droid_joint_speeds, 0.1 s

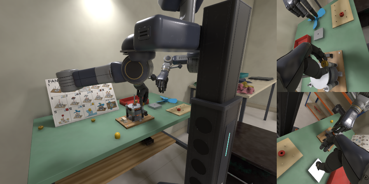R joints 73 96 -91 112 130 -76 -76, 319 -194 151, 0 0 -100, -34 94 0, 40, tips 15 19 124, 24 74 125, 6 74 125, -10 41 66, -21 39 59. L joints 37 80 -90 135 63 -72 34, 282 29 116, 0 12 -99, -43 89 11, 16, tips 16 -29 124, 24 -59 125, 6 -61 125, -10 -40 63, -21 -39 57. Torso joints 527. Base. Camera -312 503 388, 78 -58 -26, -60 -80 -2

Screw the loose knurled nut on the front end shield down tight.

[0.00, 0.00, 0.00, 0.00, 0.00, 0.00, 0.00, 0.59, 0.000, 0.000, 0.000, 0.000, 0.000, 0.000, 0.000, 0.000, 0.000, 0.000, 0.000, 0.000, 0.000, 0.000, 0.000, 0.26, -0.01, 0.07, -0.42, 1.28, 0.44, -2.62, 0.99, 0.000, 0.000, 0.000, -0.001, 0.010, -0.002, 0.000, 0.000, 0.000, 0.000, 0.000, -0.012, 0.000, 0.000, 0.000, 0.000, 0.000, 0.000, 0.00]
